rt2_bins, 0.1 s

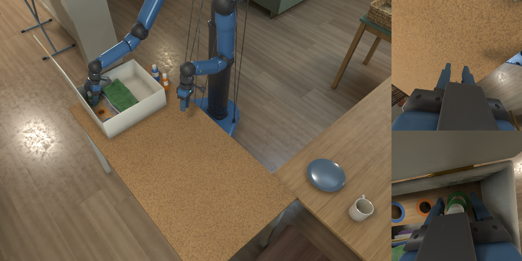R 719 -191 69, 40 0 -91, 0 -100 0, 64. L 384 275 169, 23 12 -97, -87 -41 -26, 30. Base. Camera 990 1158 1408, -36 -47 -81, -78 63 -2

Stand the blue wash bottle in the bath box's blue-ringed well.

0 128 128 128 128 128 128 81 128 128 128 128 128 128 175 128 128 128
